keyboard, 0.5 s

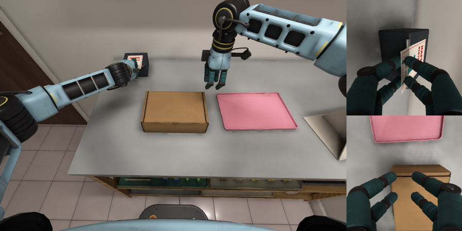R 141 380 415, 0 100 0, -2 0 -100, 22, tips 19 -19 131, 19 19 131, -19 19 131, -19 -19 131. L -194 461 603, -2 53 85, -2 -85 53, 0, tips 19 7 131, 19 -8 131, -19 -8 132, -19 8 132. Base. Head 1 55. Camera 1342, 0 82 58, 100 0 0

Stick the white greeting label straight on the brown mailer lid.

L> thumb 0 -22 -15 index 0 31 -25 middle 0 31 -25 ring 0 -31 -25
